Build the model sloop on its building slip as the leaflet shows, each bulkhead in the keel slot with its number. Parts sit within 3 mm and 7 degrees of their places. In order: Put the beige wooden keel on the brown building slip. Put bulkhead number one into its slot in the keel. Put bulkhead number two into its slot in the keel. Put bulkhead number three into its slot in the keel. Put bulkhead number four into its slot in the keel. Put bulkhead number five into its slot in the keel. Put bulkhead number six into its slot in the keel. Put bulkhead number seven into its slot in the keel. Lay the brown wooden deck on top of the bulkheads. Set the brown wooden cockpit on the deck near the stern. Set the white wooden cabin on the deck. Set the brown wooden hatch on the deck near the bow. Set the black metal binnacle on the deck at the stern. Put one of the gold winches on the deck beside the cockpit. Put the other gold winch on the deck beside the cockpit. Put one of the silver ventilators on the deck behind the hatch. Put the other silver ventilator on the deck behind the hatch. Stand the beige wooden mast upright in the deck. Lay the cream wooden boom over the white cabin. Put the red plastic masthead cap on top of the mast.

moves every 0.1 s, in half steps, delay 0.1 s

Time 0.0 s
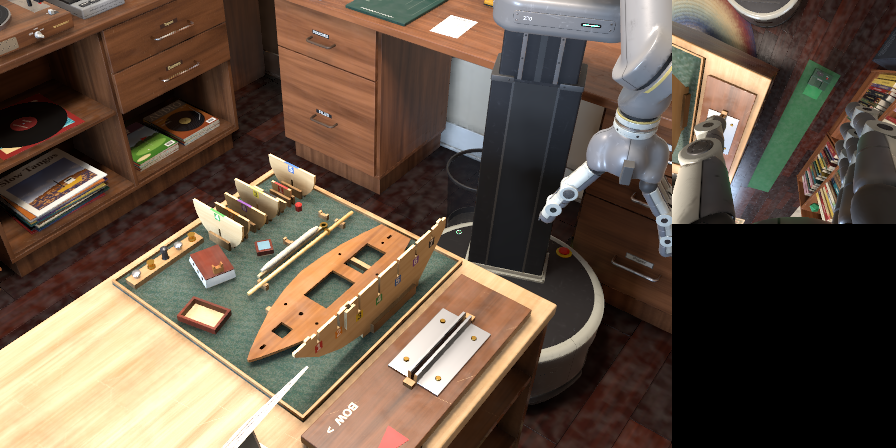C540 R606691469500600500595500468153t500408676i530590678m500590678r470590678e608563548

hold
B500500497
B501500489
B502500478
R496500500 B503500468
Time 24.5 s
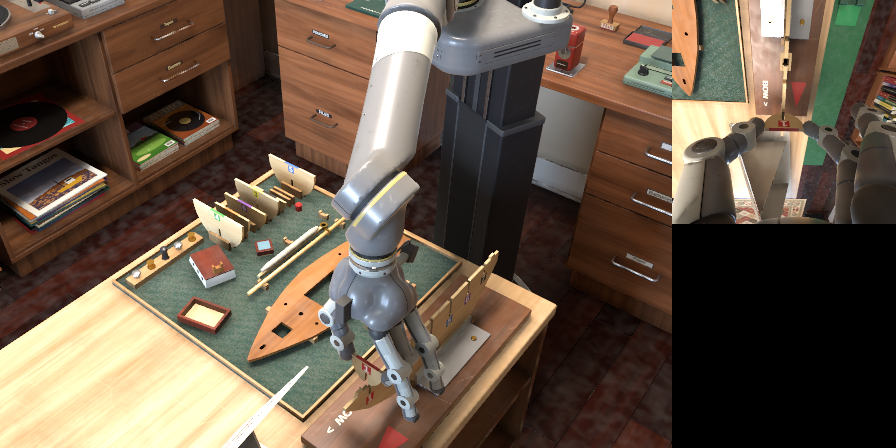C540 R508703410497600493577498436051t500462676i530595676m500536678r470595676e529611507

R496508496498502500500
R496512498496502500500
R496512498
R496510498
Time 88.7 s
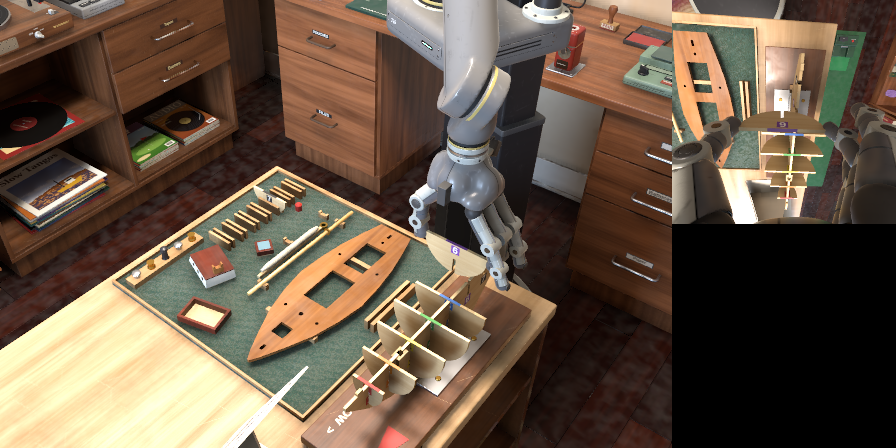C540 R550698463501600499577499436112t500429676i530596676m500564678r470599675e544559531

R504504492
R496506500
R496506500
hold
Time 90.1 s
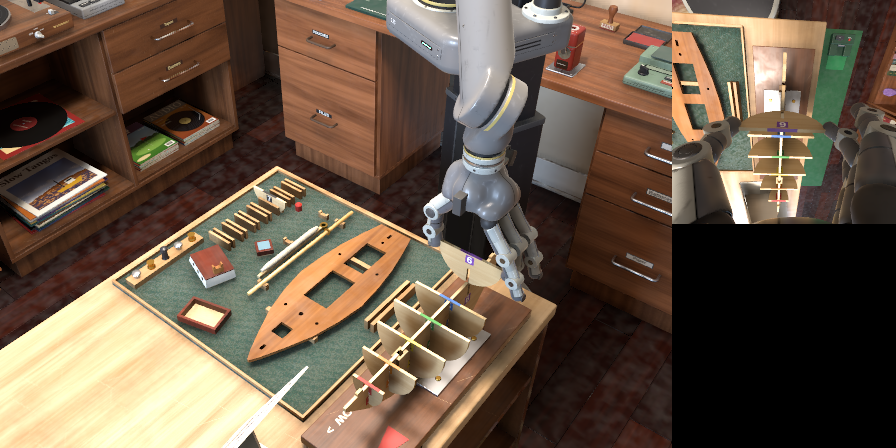C540 R552701462501600498576498436112t500429676i530596676m500564678r470599675e544561529

R498506498
hold
hold
hold
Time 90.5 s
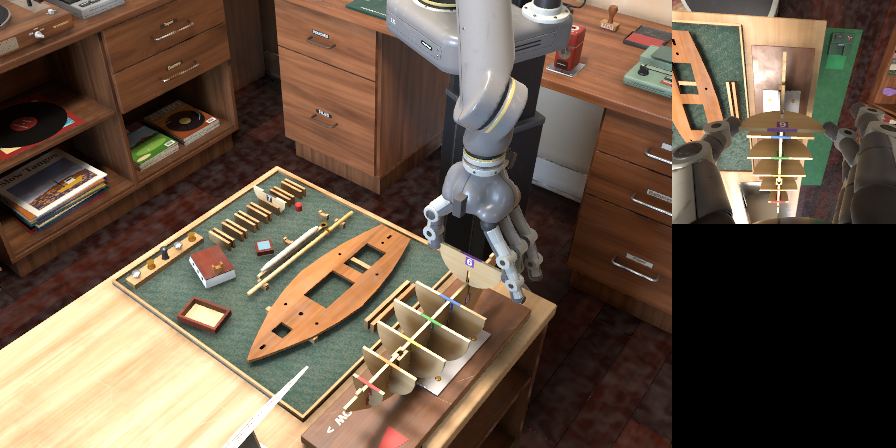C540 R552701461501600498576498436112t500429676i530596676m500564678r470599675e544561529

R498526500
R500546502502500500500
R500540500
R498518498
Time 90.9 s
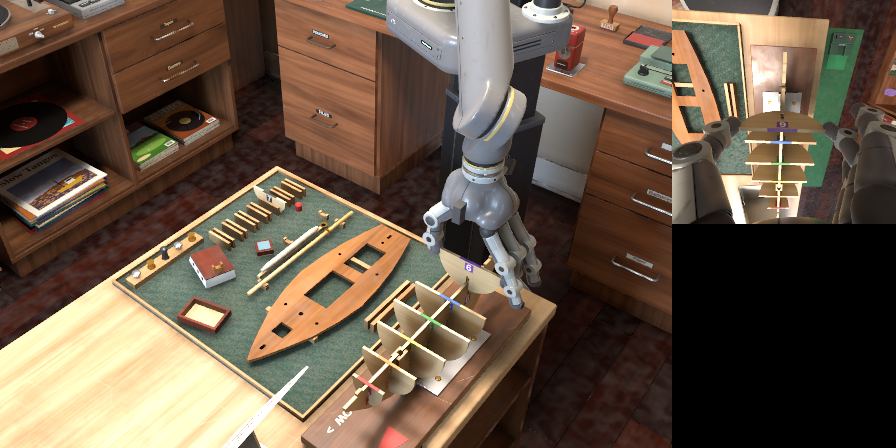C540 R552707462501600499576499435112t500429676i530596676m500564678r470599675e544565526

R498508500
R498506500
R498506498
R498506500
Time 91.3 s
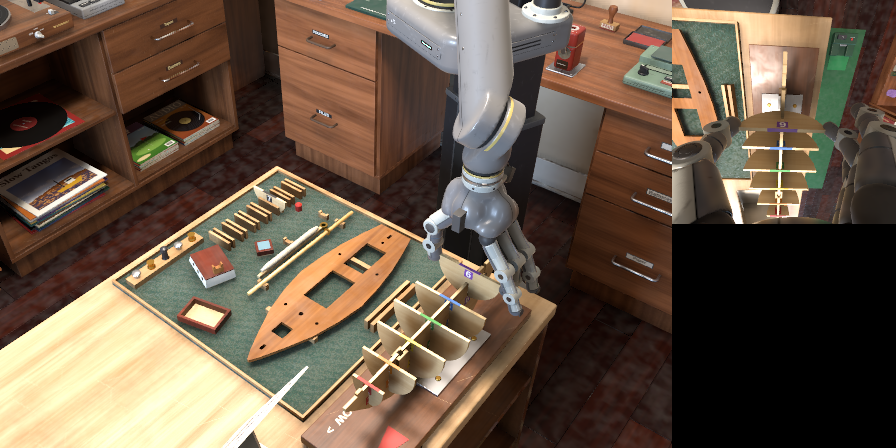C540 R552709462501600499576499435112t500429676i530596676m500564678r470599675e544565525

hold
R498502500
hold
hold
R498524500
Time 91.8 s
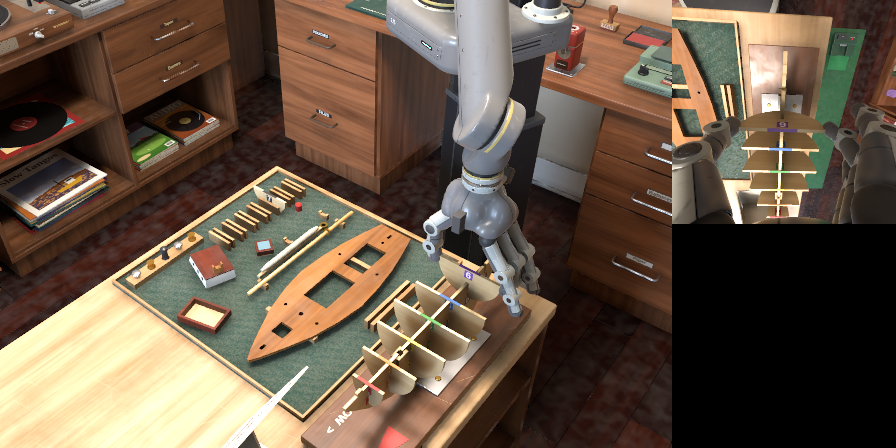C540 R552709462501600499576499435112t500429676i530596676m500564678r470599675e544565525

R498544500
R498540500
R498520498
hold
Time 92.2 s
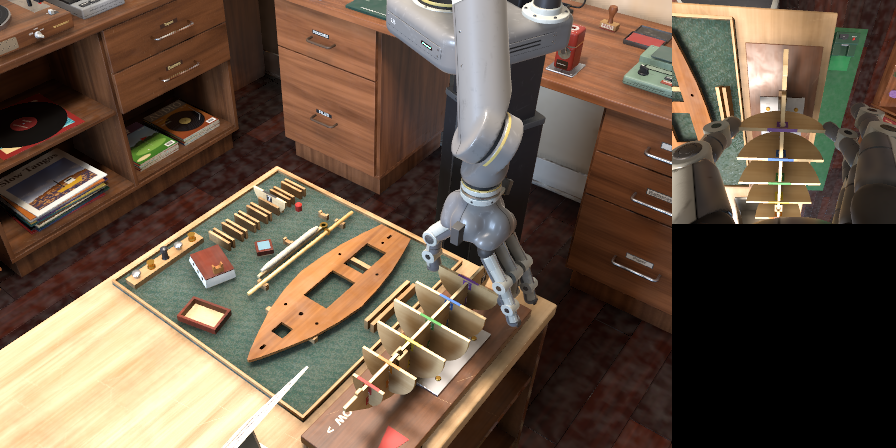C540 R552716462501600499576499435112t500429676i530596676m500564678r470599675e544569522

hold
hold
hold
Rt500508501i500499500m500488501r500499500
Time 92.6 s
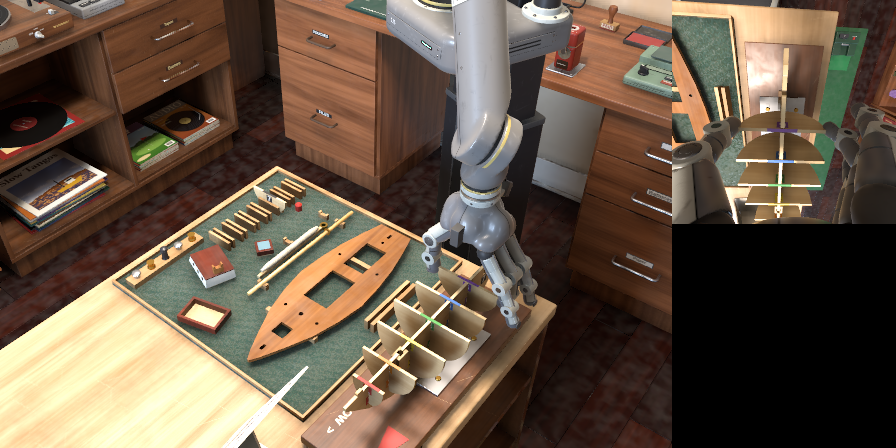C540 R552716462501600499576499435112t500429676i530596676m500564678r470599675e544569522

Rt500503500m500496500
Rt500499500i500501500m500501500r500501500
R498502498t500498500i500501500m500502500r500501500
R498500498t500496500m500503500
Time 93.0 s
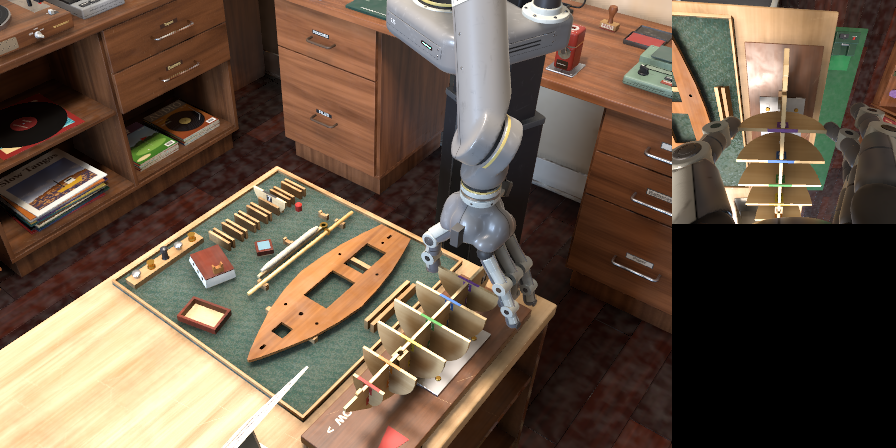C540 R552716462501600499576499435116t500428675i530596676m500566678r470600675e544570522

R498494500t500496501m500504500
R498474500t500492501i500514492m500510500r500512492
R492454504i500517490r500519488
R467456523t500497500i500516490r500519487
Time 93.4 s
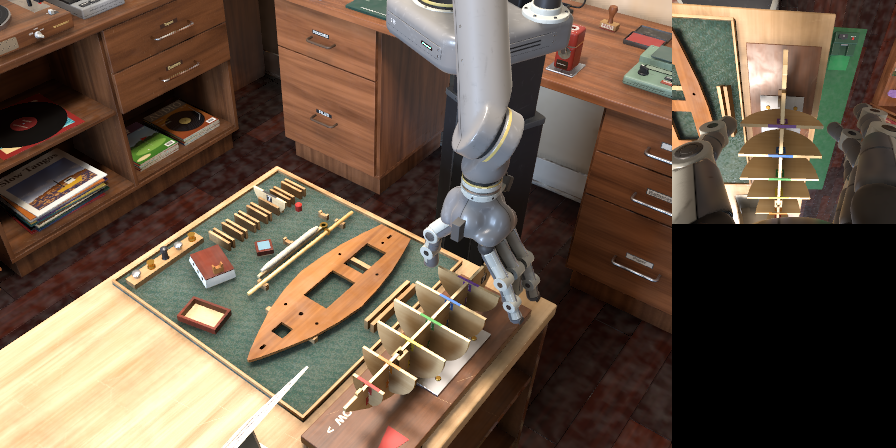C540 R552710462501600499576498436132t500420676i530607670m500575678r470610669e544566525

R439470548t500501500i500514490m500502500r500513490
R414484567i500511492
R400492577i500509493
R398496581i500505496r500505496
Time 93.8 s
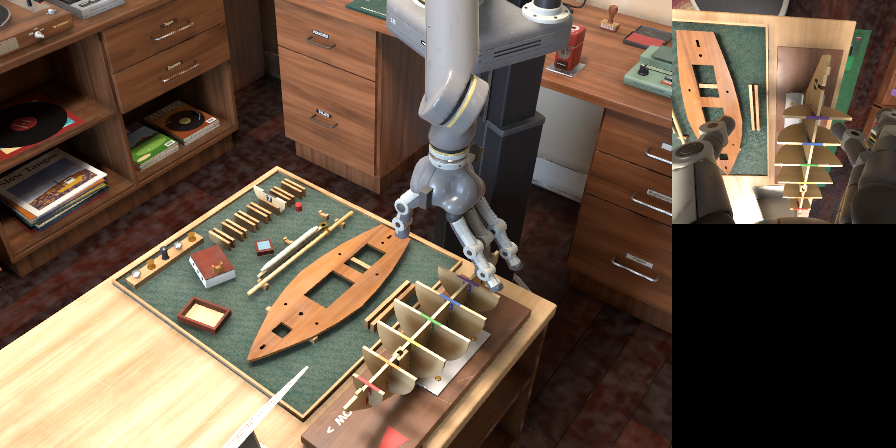C540 R535705476501600498576498436133t500421676i530622660m500577678r470619662e534557535

R398500583e462468551
R400508583r500504496e465474547
R401514585i500501499e459480545
R401518587e455486541
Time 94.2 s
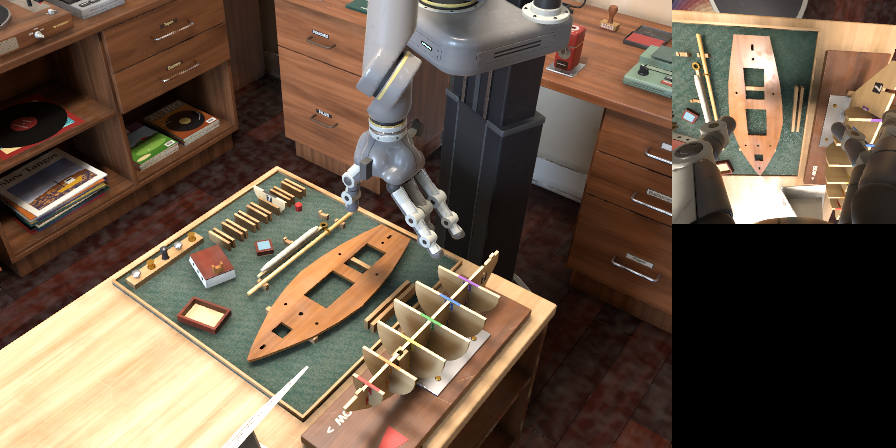C540 R514705495501600498577498436133t500421676i530624657m500577678r470624658e523553545

R403524587r500501499
R407530587
R409534589
R411536589
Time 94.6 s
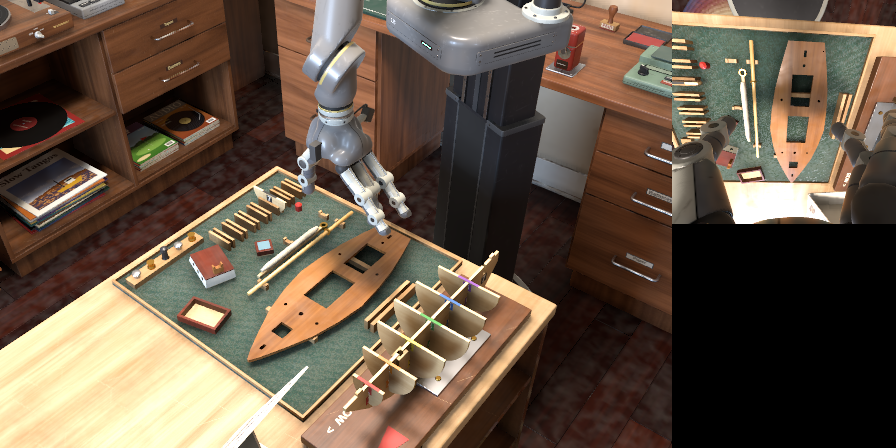C540 R494711515501600499577498436133t500421676i530625657m500577678r470624657e509554553

R413540589
R415544592
R415546592
R415546590
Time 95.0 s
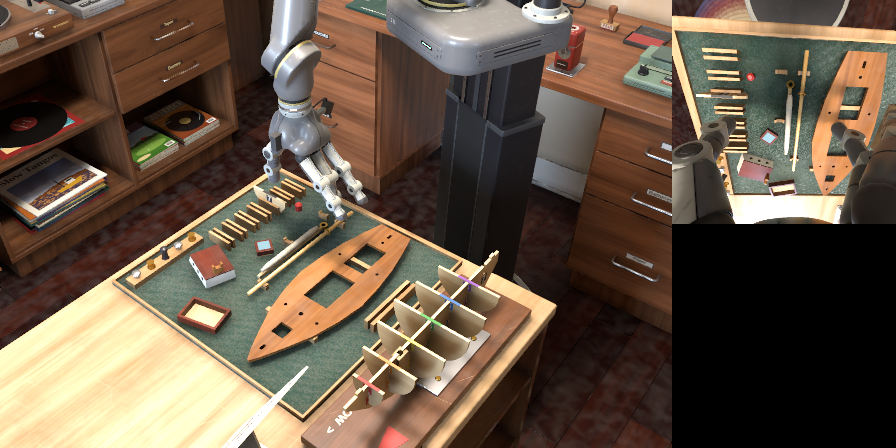C540 R476720535502600499577498436133t500421676i530625657m500577678r470624657e493559563

R419546588
R434540570
R452530551
R475518525
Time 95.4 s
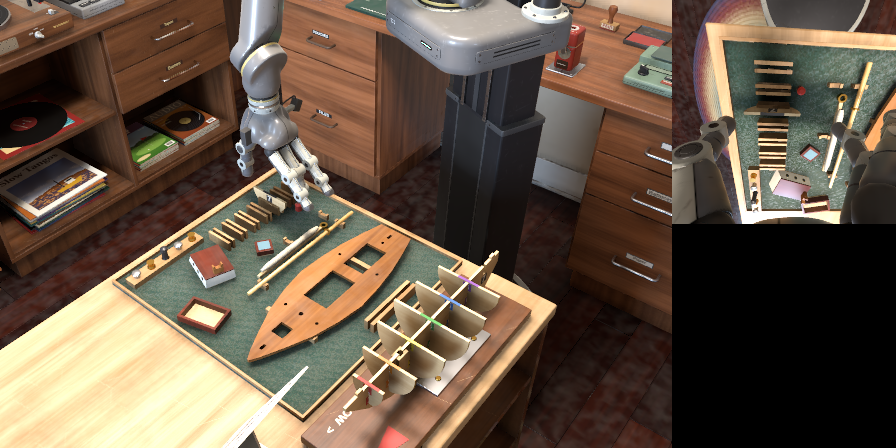C540 R462728551502600499576498436133t500421676i530625657m500577678r470624657e481566573

R492510506
R498508498
R498506498
hold
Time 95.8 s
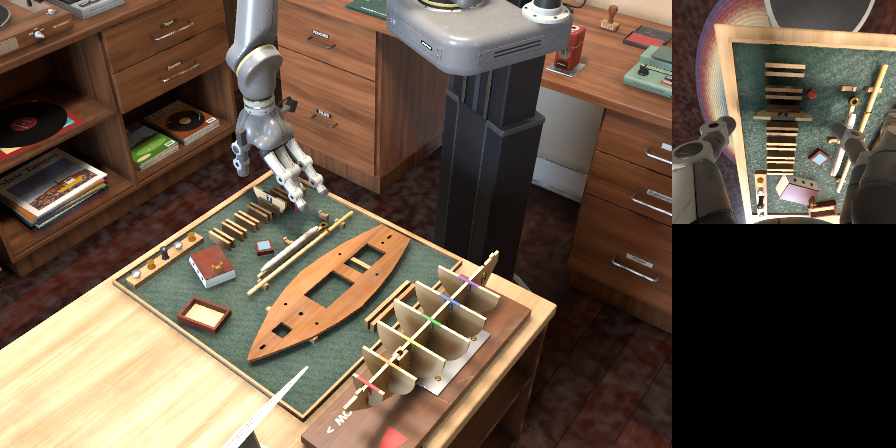C540 R461729552501600499576498435133t500421676i530625657m500577678r470624657e481568573

hold
hold
R498506498t500508499m500491500
R498510498t500511499m500487500
R496510500t500510499m500488500
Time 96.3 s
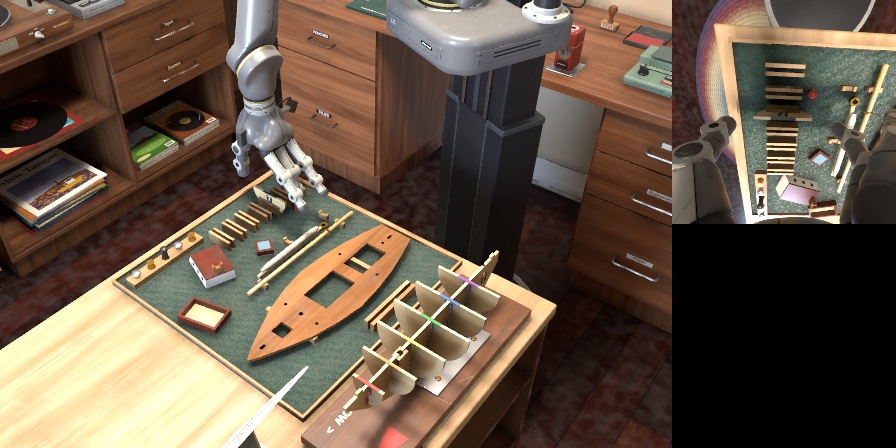C540 R461730552501600499576498435123t500426676i530625657m500572678r470624657e480568572

R496510500500498500500t500507500m500494500
R498510500t500497501
R498512498t500498501i500497502m500492501r500498502
R498522498t500502500i500501500m500499500r500501500
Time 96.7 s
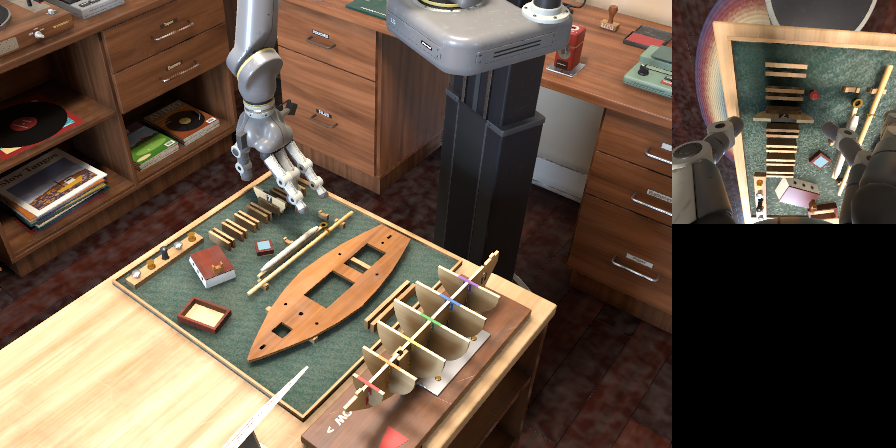C540 R461731552501600499577499436110t500430676i530624657m500564678r470624657e480569572

R498530500t500506499i500501499
R498526500t500505500i500501500m500497500r500499501
R498518500i500501500m500501500r500499500
R498510500t500501500r500501499
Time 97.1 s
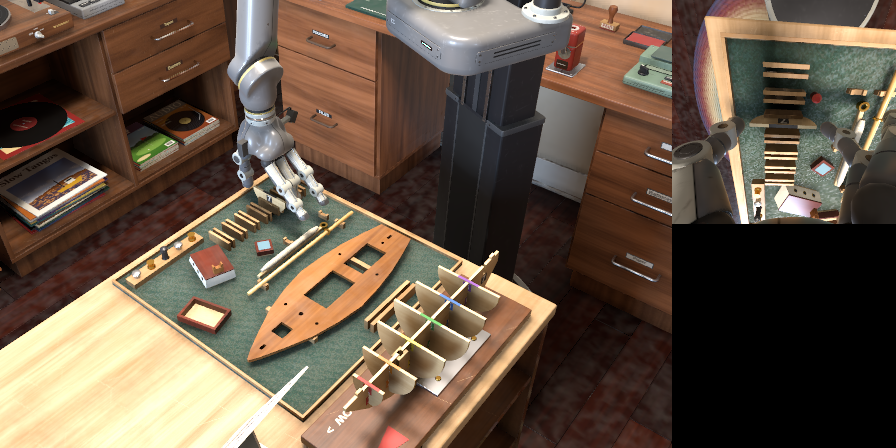C540 R461736552501600499577498436103t500434676i530625657m500560678r470623658e477573570

Rr500503497
hold
hold
Rt500505500m500495500r500503497
R498504498
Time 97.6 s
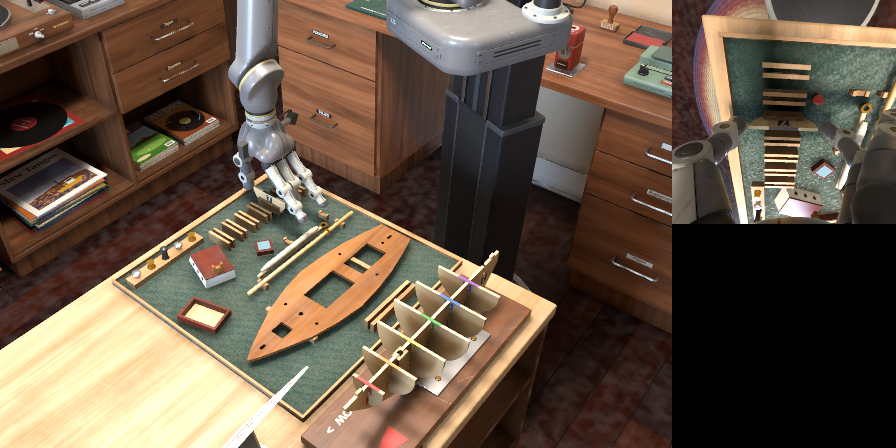C540 R461737552501600499577499436102t500436676i530623659m500561678r470622660e477574570

Rt500505500m500495500
Rm500495500r500503497
R498504500m500495500
Rt500502500m500495500
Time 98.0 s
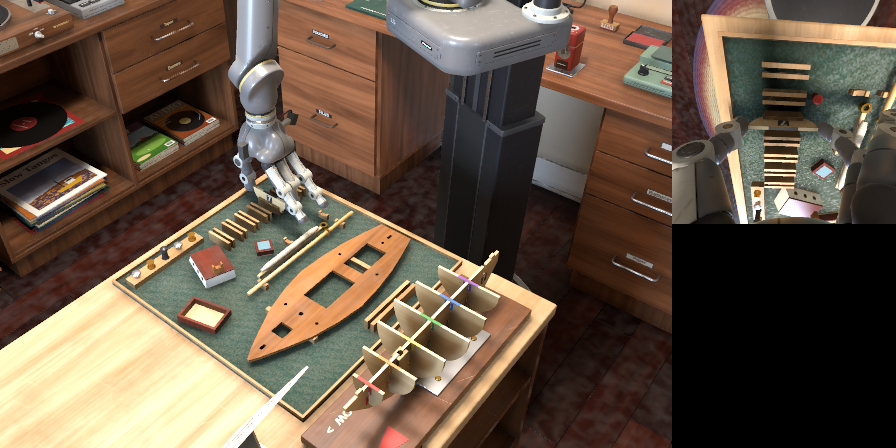C540 R461737552501600499577499436092t500440676i530623659m500555678r470621660e477574569

Rt500499500m500499500
Rt500503500i500500499m500494500r500503498
R496498498t500507500i500496503m500489499r500499501
R496490498t500509500i500493506m500487499r500494505
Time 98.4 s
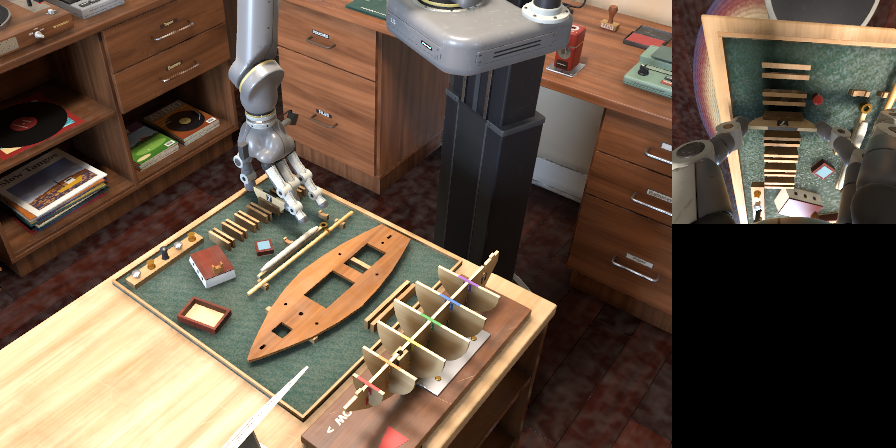C540 R461737552501600499577499436090t500440676i530621660m500553678r470622660e477574569

R498476500i500493505r500492506
R504464496t500511500i500495504m500486499r500491507
R529466475i500495503r500493505
R558474450i500494504m500485499r500492505
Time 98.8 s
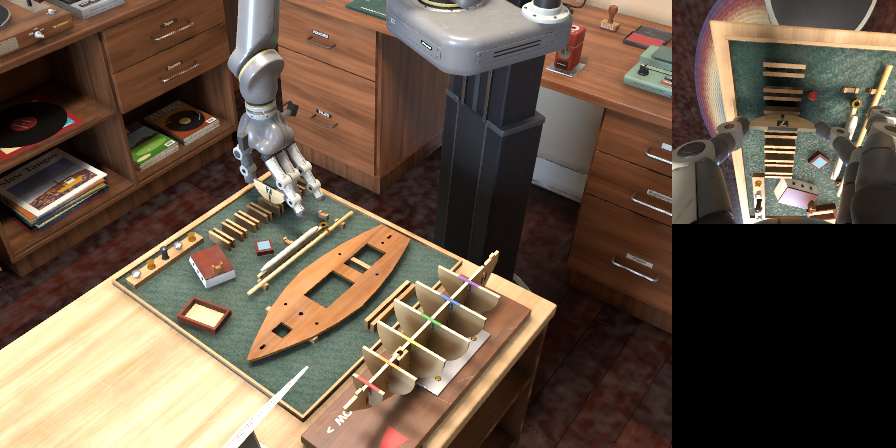C540 R463730550501600499577498436088t500442676i530611668m500552678r470612668e482567570

R582474430r500495503
R592472423i500494503r500495503e582458436
R596470423r500494503e588460441
R596470421500500498500i500496502e588462449
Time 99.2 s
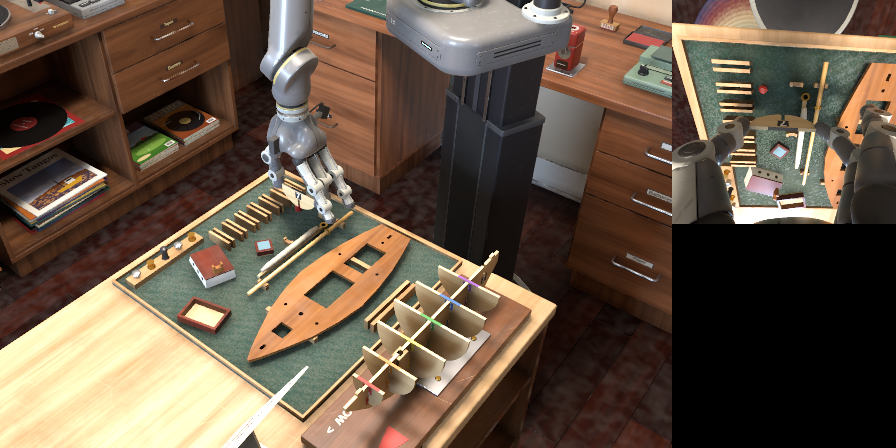C540 R483723534501600499577499436087t500442676i530603672m500552678r470604672e497560557

R594470421i500494503r500496502
R594470421r500495502
R596470421
R596470421i500497501r500496502
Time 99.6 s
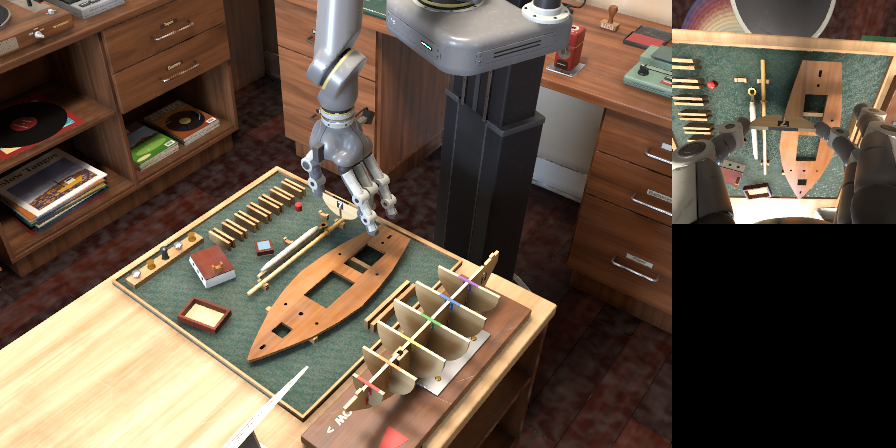C540 R504716516501600499577499436086t500442676i530598675m500552678r470598675e515555547

R596472421i500497501r500497501
R594470421
R594470421
R594470421
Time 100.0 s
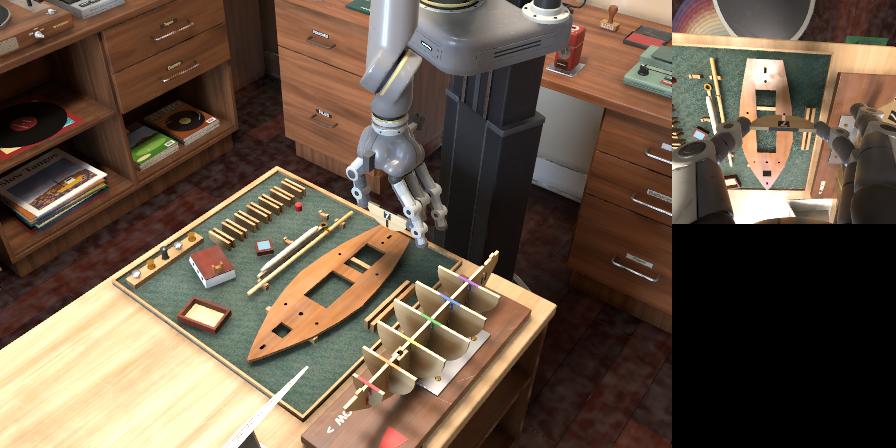C540 R526708499501600499577499436086t500443676i530595676m500551678r470594676e530552542

R594472421e576494486
R594474421
R598478419
R594484423
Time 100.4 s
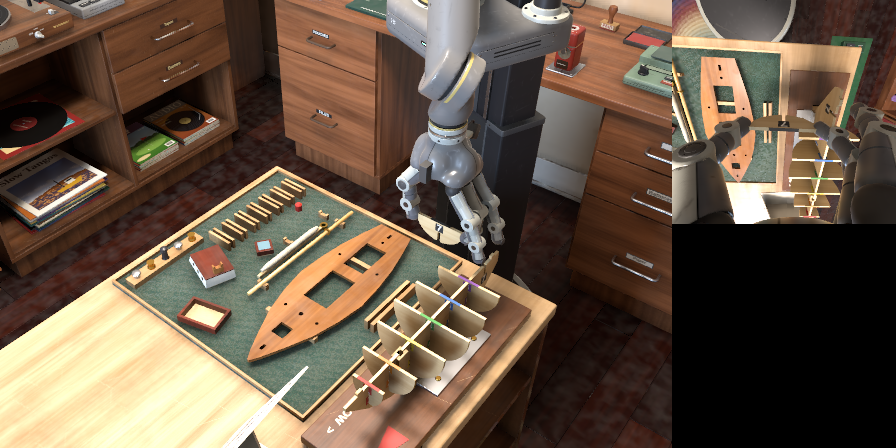C540 R548702481501600499577499436085t500443676i530595676m500551678r470594676e544553538

R574496438
R549508457
R525512477
R506510492
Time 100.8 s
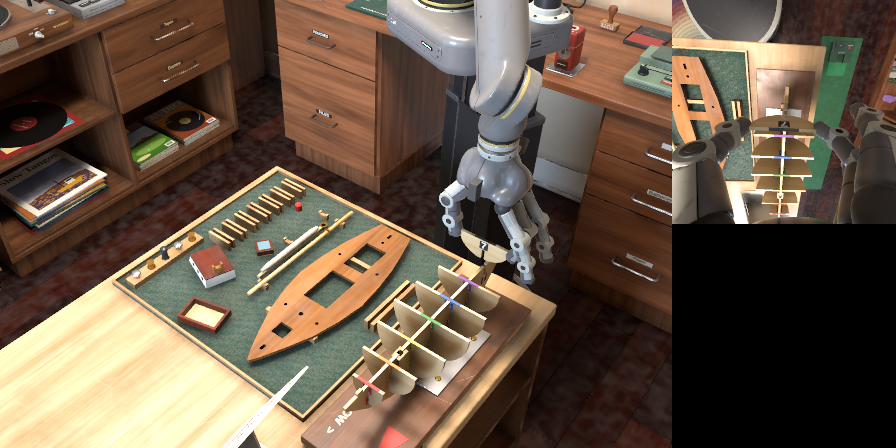C540 R560702471501600499577499436085t500443676i530595676m500551678r470594676e551557532

R496506500
hold
R496504500
hold
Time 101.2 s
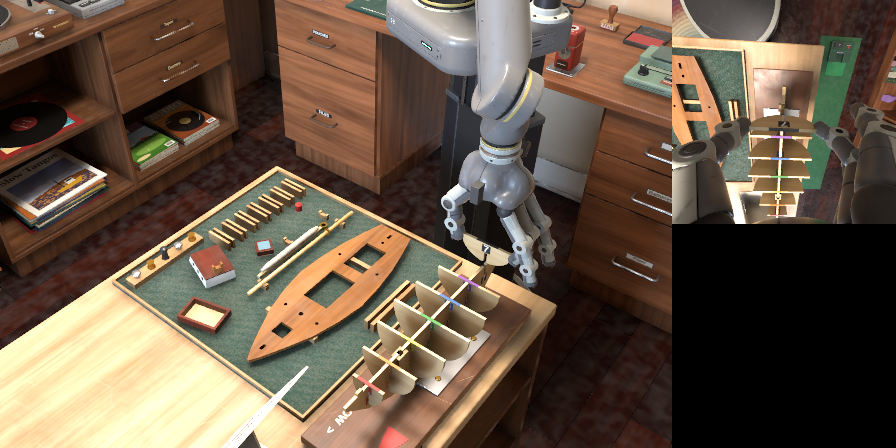C540 R560703471501600499577498436085t500443676i530595676m500551678r470594676e550557532

hold
hold
R498508500500500502500
R498512502500500504500
R498514502
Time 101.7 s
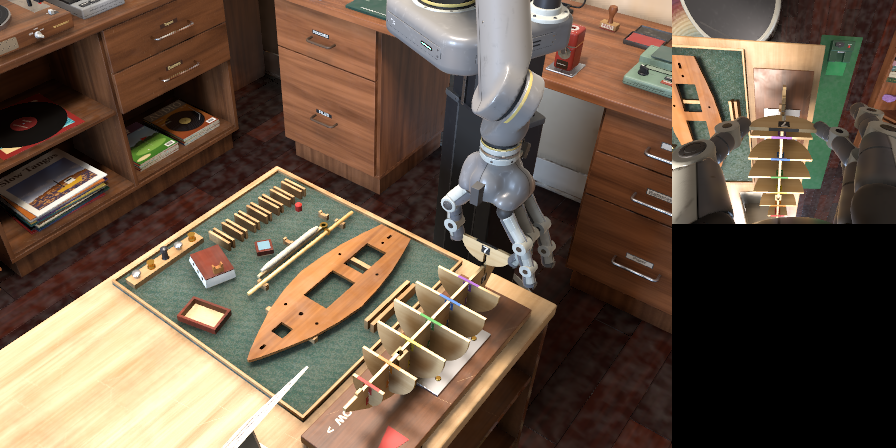C540 R560704471500600499577499436085t500443676i530595676m500551678r470594676e551558532

R498510500
R498508498
R498508498
hold
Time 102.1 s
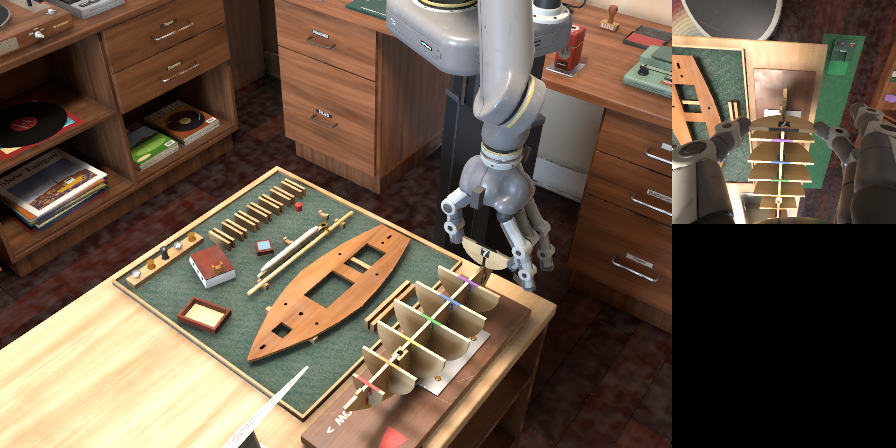C540 R560706471500600499577500436085t500443676i530595676m500551678r470594676e552559531

R498504500
hold
hold
hold
R498516500
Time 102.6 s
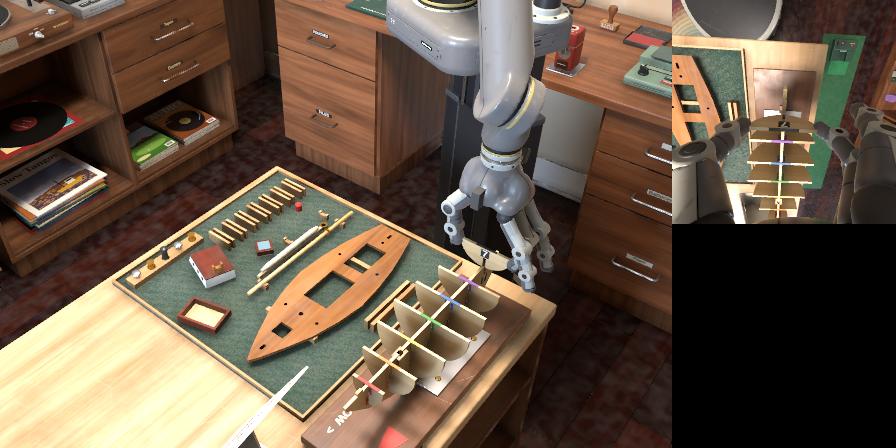C540 R560706471500600499577500436085t500443676i530595676m500551678r470594676e552559531

R500528500500500502500
R500524500
R500514500
R496508502
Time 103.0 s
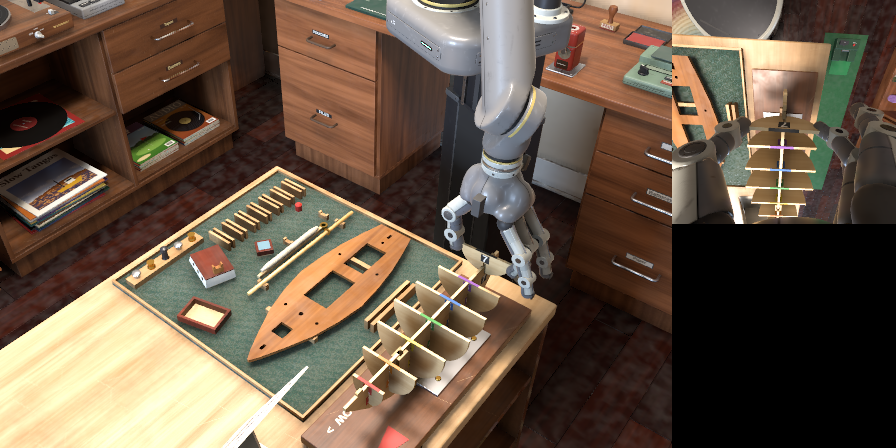C540 R560710471499600499577500436085t500443676i530595676m500551678r470594676e553561528

R496508500
hold
hold
R498504500
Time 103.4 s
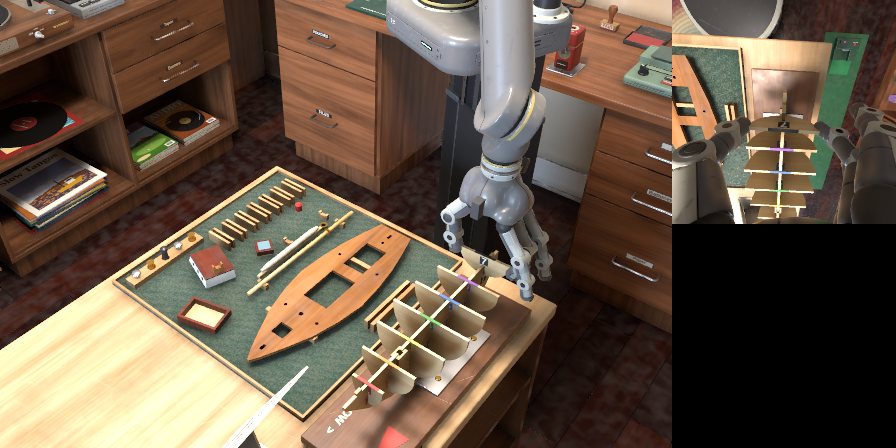C540 R560711471499600499577500436086t500443676i530595676m500551678r470594676e553562528

hold
hold
R498496500
R498488500
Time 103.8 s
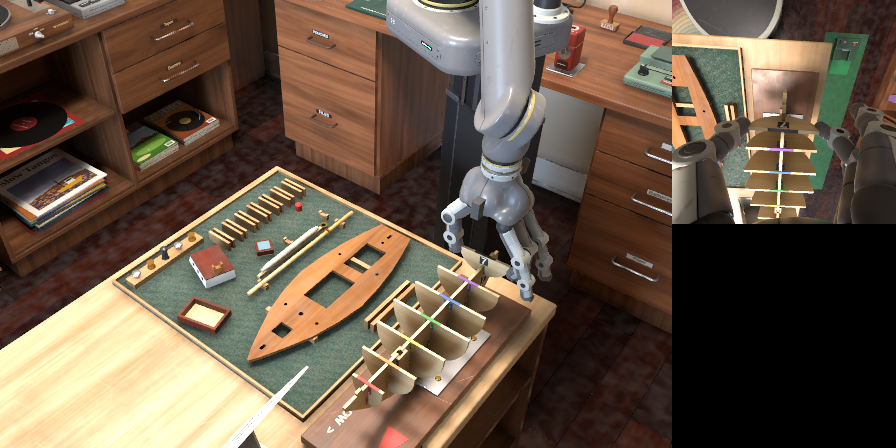C540 R560711472499600499577500436087t500442676i530595676m500552678r470594676e553561528

R498490500
R498496500
R498500498
hold
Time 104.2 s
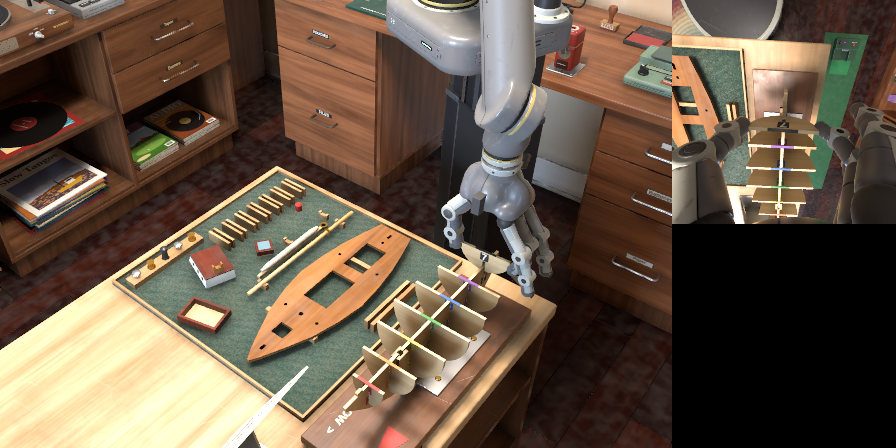C540 R560709472499600499577500436087t500442676i530595676m500552678r470594676e553560529

hold
hold
R498508498504500502500
R498512496506500504500
R500514496506500504500
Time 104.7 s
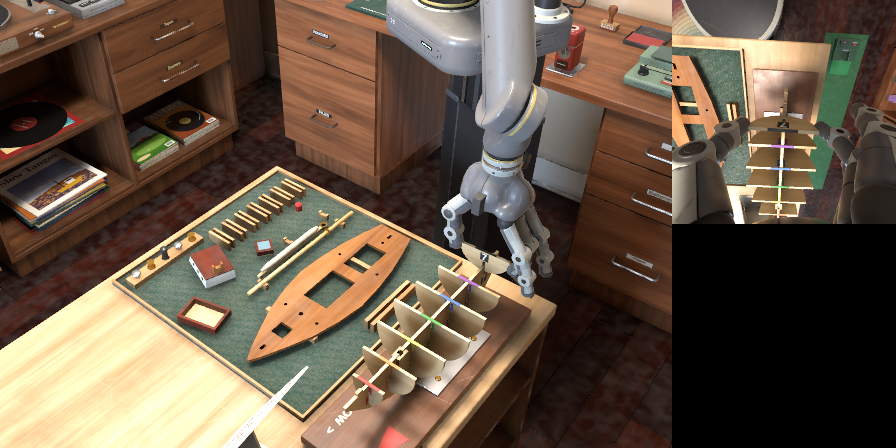C540 R560710472498600500577502436087t500442676i530595676m500552678r470594676e554562528

R500512498
R498508500
R496506500
R498506500
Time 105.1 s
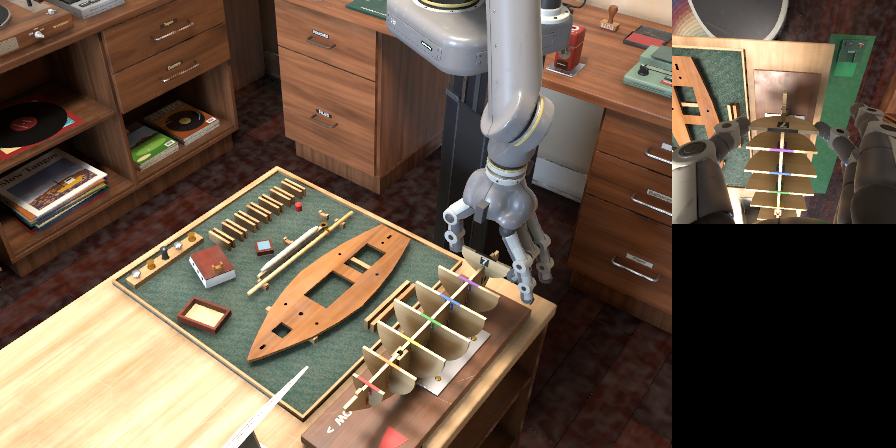C540 R560711471496600502577505436087t500442676i530595676m500552678r470594676e555563527

R498506500
hold
hold
hold
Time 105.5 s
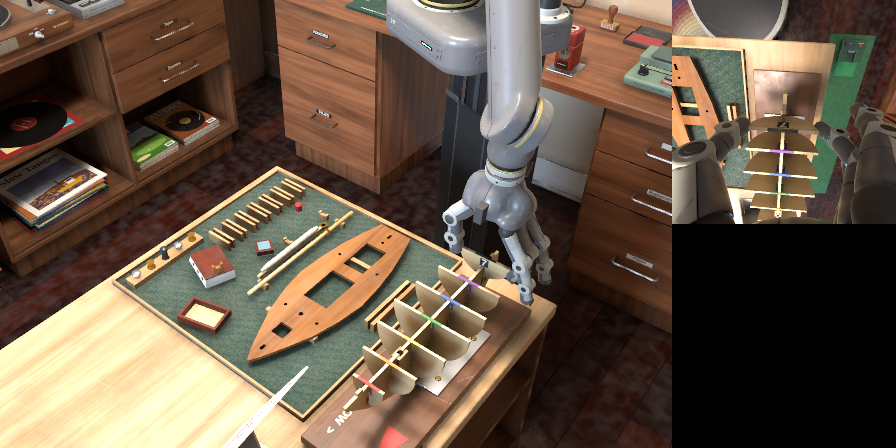C540 R560712471496600502577505436087t500442676i530595676m500552678r470594676e555564527

R498514498500500498500
R498526498502502498500
R496526500502502498500
R498516498
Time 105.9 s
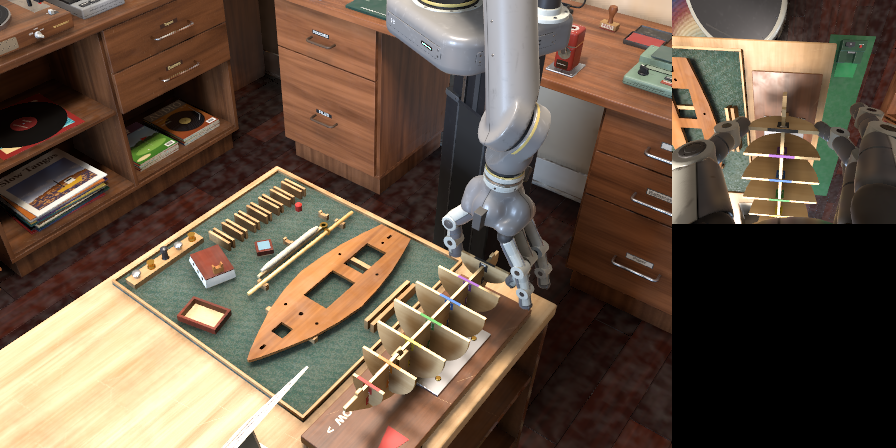C540 R560716471497600503576504435087t500442676i530595676m500552678r470594676e554566524

R498508500
R498504500
hold
hold
